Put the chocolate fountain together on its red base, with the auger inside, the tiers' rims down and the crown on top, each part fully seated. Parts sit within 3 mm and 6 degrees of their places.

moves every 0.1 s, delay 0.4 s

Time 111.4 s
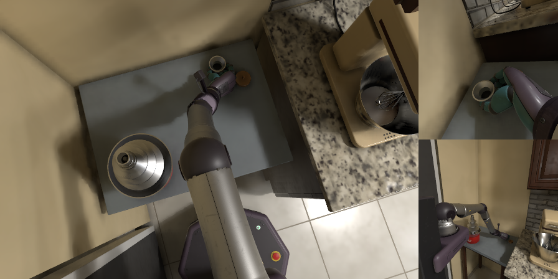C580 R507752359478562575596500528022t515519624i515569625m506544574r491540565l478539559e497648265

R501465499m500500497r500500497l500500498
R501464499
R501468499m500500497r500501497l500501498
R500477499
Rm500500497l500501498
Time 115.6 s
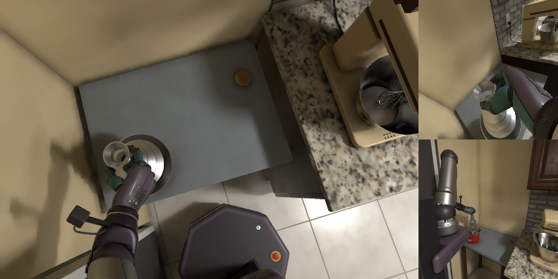C580 R450669270449562559576500565022t514520624i515569625m507546563r490543556l478542551e489559208

hold
hold
hold
R502499500
hold
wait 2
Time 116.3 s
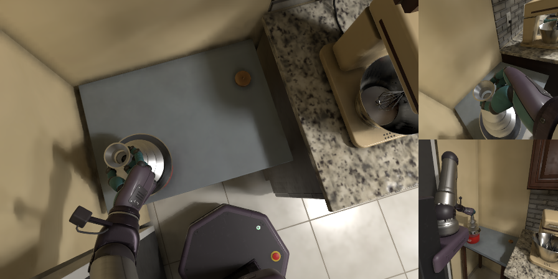C580 R450671270448562559575500566022t514520624i515569625m507546563r490543556l478542551e487560209

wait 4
R502500499
R502501499
R502503498
R502505499
R502506499
R502506499
R502506499
R502506499
R502507500
R502507500
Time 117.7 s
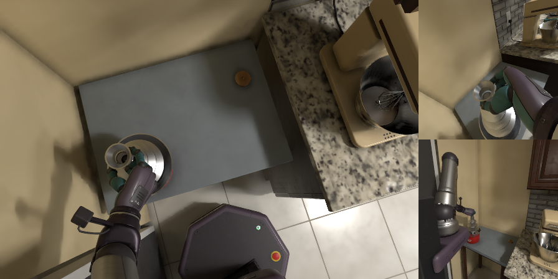C580 R450673270448562559575500566022t514520624i515569625m507546563r490543556l478542551e486561210

R502507500
R502506499
R502507499
R501507499
R501506500
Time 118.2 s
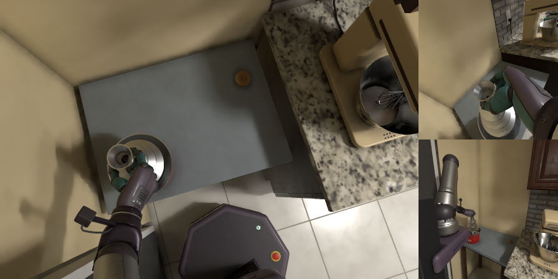C580 R450675270448562559575500566022t514520624i515569625m507546563r490543556l478542551e483563212

hold
hold
R501499500
hold
hold
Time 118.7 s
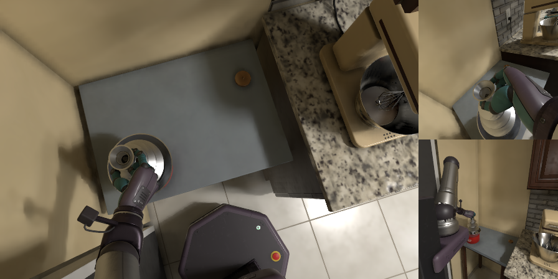C580 R450678270448562559575500566022t514521624i515569625m507546563r490543556l478542551e481565213

hold
hold
hold
Rt497487500i499505500
Ri499506501
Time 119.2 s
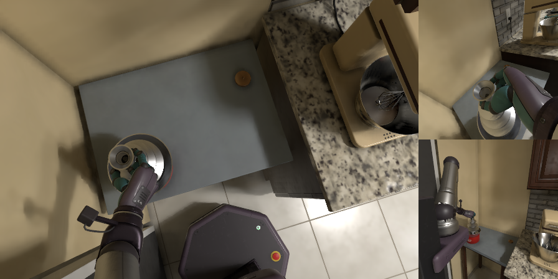C580 R450678270448562559575500566022t515521624i515569625m507546563r490543556l478542551e481565213

Rt497487500i499507501
Rt498488499i500507500
Ri502507500
Ri502507501
Rt499497500i502507500
Ri502505500
Ri503503499
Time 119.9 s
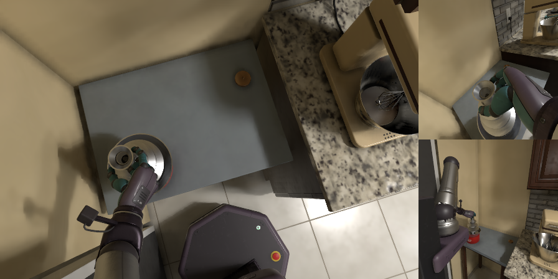C580 R450678270448562559575500566042t511505624i514577626m507546563r490543556l478542551e481565213

Ri503505499
Rt500501500i503505499
Ri502506499
Ri502504500
hold
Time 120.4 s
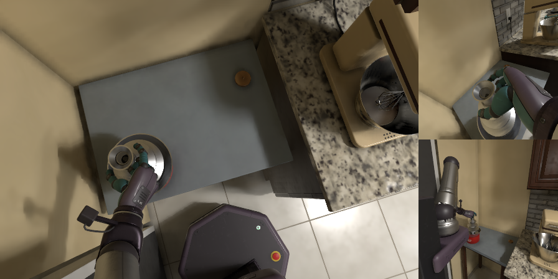C580 R450678270448562559575500566051t510500624i518586626m507546563r490543556l478542551e481565213

R505496496
R510488491
R516479485
R521470482
R528463486
R533455495
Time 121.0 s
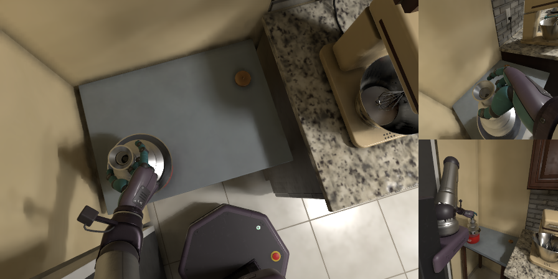C580 R450678270448562559575500566053t510501624i521593625m507546563r490543556l478542551e481565213

R537450504
R538448510
R534454510
R527464508
R518476505
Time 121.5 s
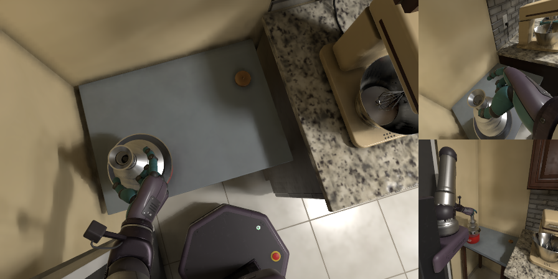C580 R459666264448562559575500566053t510501624i521593626m507546563r490543556l478542551e495555204

R510487503
hold
hold
hold
hold
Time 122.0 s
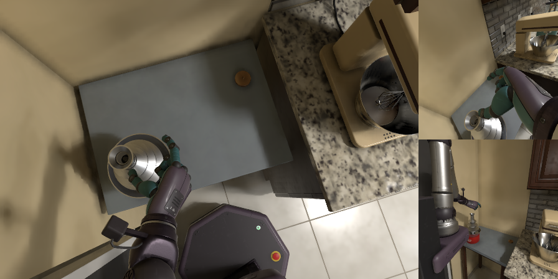C580 R471649268448562559575500566053t510501624i521593626m507546563r490543556l478542551e517548187

hold
hold
hold
hold
hold
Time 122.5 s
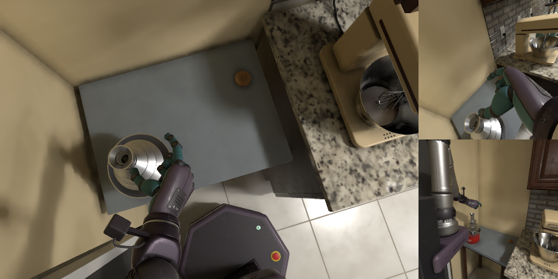C580 R472648268448562559575500566053t510501624i521593626m507546563r490543556l478542551e519548186

hold
hold
hold
hold
hold
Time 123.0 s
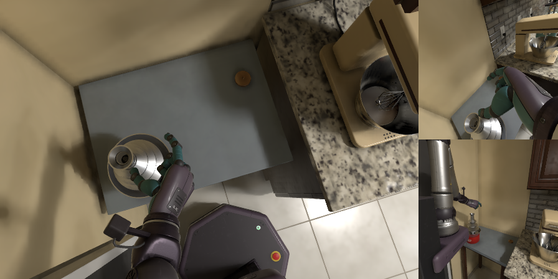C580 R472648268448562559575500566053t510501624i521593626m507546563r490543556l478542551e519548186

done
